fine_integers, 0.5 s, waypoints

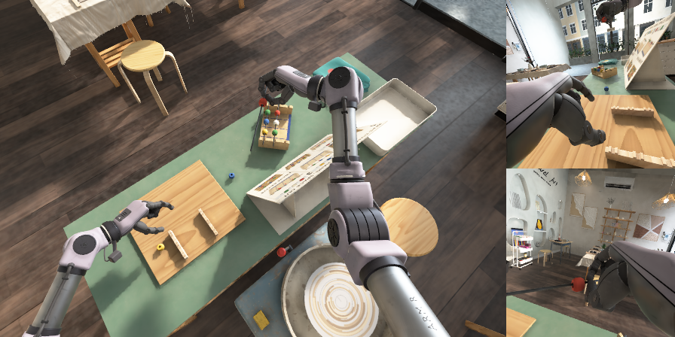R 699 -28 324, 2 67 -75, 71 52 48, 0, tips 14 39 108, 21 50 109, 5 44 69, -11 40 61, -27 39 55. L 411 280 95, 11 -56 -82, -89 32 -33, 39, tips 15 -9 124, 24 -83 125, 5 -43 74, -11 -40 66, -27 -38 59. Base. Head 0 65. Camera 221 0 857, 43 0 -90, 0 -100 0
69946,-2816,32410,-10538,-25040,-9663,0,1421,3924,10795,2115,5046,10947,500,4380,6934,-1145,4047,6101,-2738,3882,5529,41062,28039,9529,15068,-23630,8191,3866,1537,-948,12449,2377,-8305,12550,500,-4322,7403,-1130,-4005,6603,-2703,-3753,5914,0,0,0,0,11278

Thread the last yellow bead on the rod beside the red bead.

69954,-2808,32425,-10546,-25039,-9662,0,1698,4306,10609,2114,4640,10662,500,4380,6944,-1167,4124,6021,-2759,3859,5447,33044,31670,8313,16764,-21621,4355,3874,1530,-917,12450,2374,-8322,12550,500,-4323,7413,-1134,-4004,6612,-2735,-3757,5885,5,26,1,9,11279
